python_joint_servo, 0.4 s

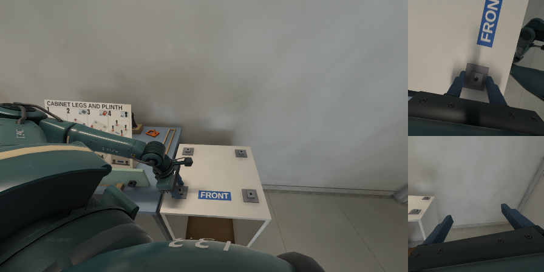R joints -32 8 81 138 110 -73 114, 245 -426 982, 96 24 -12, 26 -89 38, 110. L joints 90 87 -124 135 -113 51 -9, 287 284 743, 13 -22 -97, -87 -48 0, 46. Torso joints 308. Base. Head 33 39. Camera 101 47 1247, 65 42 -63, 54 -84 0
right.servo_j([-0.559, 0.139, 1.418, 2.402, 1.922, -1.268, 1.982])
right.gripper.move(0.110)
left.servo_j([1.573, 1.517, -2.173, 2.351, -1.980, 0.898, -0.156])
left.gripper.move(0.046)
torso.move(0.308)
base.move(0.000, 0.000, 0.000)
head.move(0.576, 0.682)

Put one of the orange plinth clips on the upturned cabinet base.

left.servo_j([1.621, 1.586, -2.106, 2.365, -1.900, 0.965, -0.122])
left.gripper.move(0.036)
